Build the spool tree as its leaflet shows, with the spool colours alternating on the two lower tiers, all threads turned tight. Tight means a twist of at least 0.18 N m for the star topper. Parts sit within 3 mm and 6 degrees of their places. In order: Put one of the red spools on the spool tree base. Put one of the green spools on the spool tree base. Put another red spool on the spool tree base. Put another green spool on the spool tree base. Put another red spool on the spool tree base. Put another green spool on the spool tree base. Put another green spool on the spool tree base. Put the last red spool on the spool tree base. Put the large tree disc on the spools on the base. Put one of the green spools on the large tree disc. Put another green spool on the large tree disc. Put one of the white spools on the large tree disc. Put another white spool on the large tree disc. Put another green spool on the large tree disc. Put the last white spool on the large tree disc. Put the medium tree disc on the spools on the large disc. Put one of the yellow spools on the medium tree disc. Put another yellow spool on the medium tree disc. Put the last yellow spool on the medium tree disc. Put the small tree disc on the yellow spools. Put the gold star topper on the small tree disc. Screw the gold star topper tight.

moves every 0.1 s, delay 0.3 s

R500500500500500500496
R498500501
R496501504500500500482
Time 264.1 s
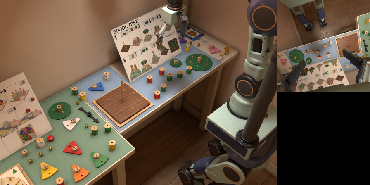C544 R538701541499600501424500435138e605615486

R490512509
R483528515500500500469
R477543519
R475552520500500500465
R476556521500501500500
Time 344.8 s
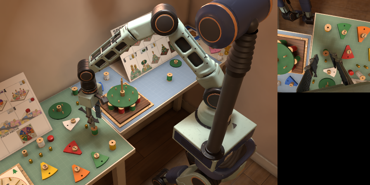C544 R451755472501600500459500409046e522636481

hold
R500500500
hold
hold
R499507500
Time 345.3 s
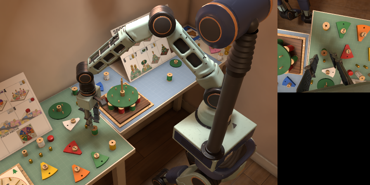C544 R450757472500600500459500409046e521637480

R498515500
R499522500
R500524499
R500519499
R500512500
R500505500
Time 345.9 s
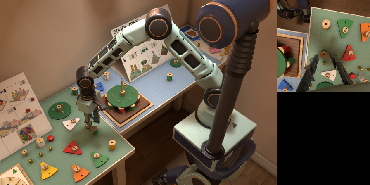C544 R449764472500600500459500409046e518640481

hold
hold
hold
R500500500500500500478
R500500501
hold
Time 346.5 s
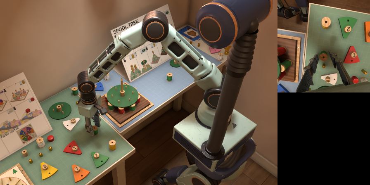C544 R449769472500600500459500409046e516642481

R500499500
R500492500
R500484501
R503474508500500500493
R507467517500500500504
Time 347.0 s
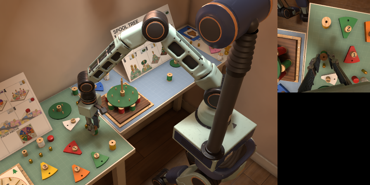C544 R449768472500600500459500409029e516642481

R512463529
R516464538500501499500
R517466543e528485515
R518468546500501500500
R518470548500502500500
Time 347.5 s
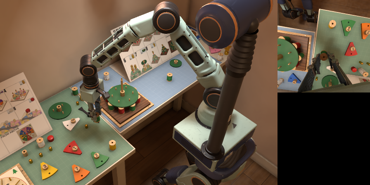C544 R453752481499600500459500409029e525634483

R519473547
R518478545
R515485538
R510495527
R506504514
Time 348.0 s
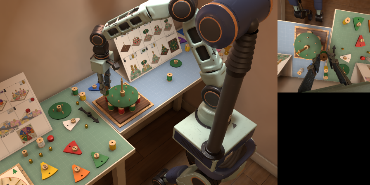C544 R463735507499600500457500410029e540627489

R502506506
R501504502
R500502500
R500502500
hold
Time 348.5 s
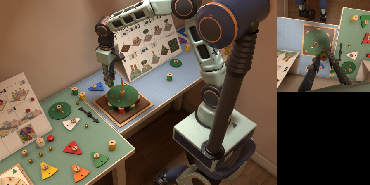C544 R467734517500600500457500410029e543627493

hold
hold
R501506499500501500500
R501514498
R502524498
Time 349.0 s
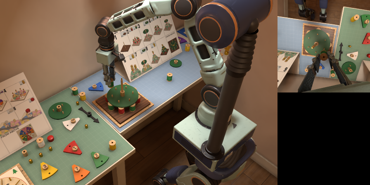C544 R467735517500600500457500410029e542627493

R502529498
R501526498
R500518499
R501513500
R500510500
